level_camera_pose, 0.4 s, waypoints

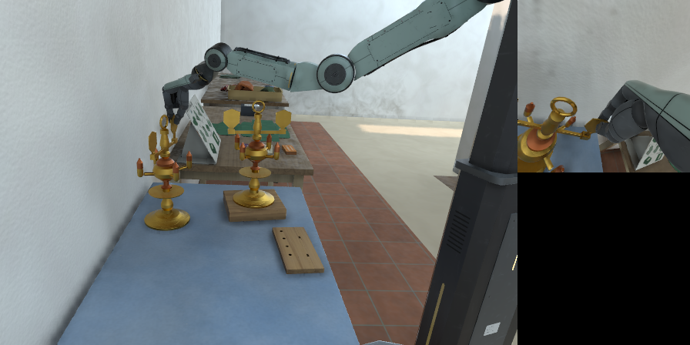R -263 276 1204, -14 98 11, -88 -18 45, 0, tips 19 47 148, 24 62 150, 8 54 76, -13 51 67. Base. Camera 602, 2 35 94, 100 -5 0
R434569551486598511412482545000t500500500i500500500m500500500r500500500 B500500500

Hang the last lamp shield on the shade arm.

R434571551485598512413481546000t508515495i501486494m500499500r500499501
